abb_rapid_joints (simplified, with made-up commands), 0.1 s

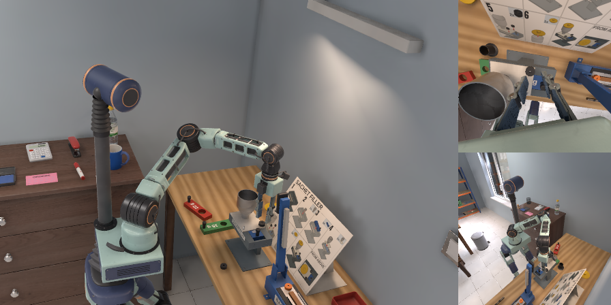R joints -48 64 -97 96 64 94 102, 518 -32 1000, 1 0 -100, 46 -89 1, 36. Torso joints 303. Base. Camera -209 -1370 2099, 33 81 -48, 94 -33 9
MoveAbsJ [-48.2,63.8,-97.4,95.9,63.7,93.6,102.3], v10, fine, tool0;
g_MoveTo 35.7;
Set_torso [302.8];
Set_base [0.0,0.0,0.0];

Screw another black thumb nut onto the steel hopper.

MoveAbsJ [-48.8,59.1,-96.3,97.3,59.2,91.4,80.0], v200, fine, tool0;
